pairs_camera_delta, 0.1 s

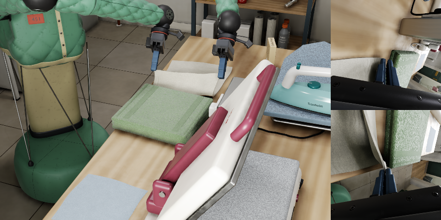R -43 -161 1817, -16 98 -15, -4 -16 -99, 3. L 206 -128 1759, -16 97 -16, -32 -20 -93, 4. Camera 957, -2 -83 -56

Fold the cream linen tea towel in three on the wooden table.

R: position x=+0 y=+0 z=+0 grip=+2 | L: position x=+0 y=+0 z=+0 rotation rx=+0.1 ry=-0.1 rz=+0.0 grip=+2
